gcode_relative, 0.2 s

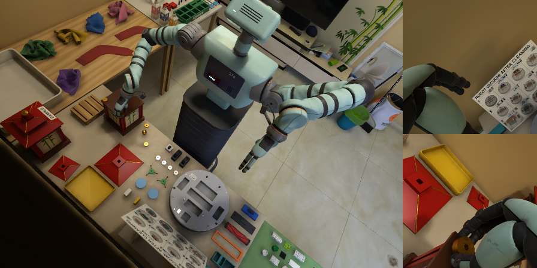R 351 -355 195, -1 1 -100, 100 2 -1, 17, tips 12 24 104, 20 53 104, 5 55 105. L 365 290 641, 1 0 -100, -100 -1 -1, 81, tips 13 10 103, 18 -89 104, 3 -90 105. Base. Camera 816 234 1320, -51 -15 -85, -59 78 22

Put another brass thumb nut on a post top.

T1 G91 G1 X0.7 Y-0.2 Z0.7 A-0.3 B-0.4 C-22.0 S2.0
T2 G91 G1 X-0.5 Y1.3 Z-0.1
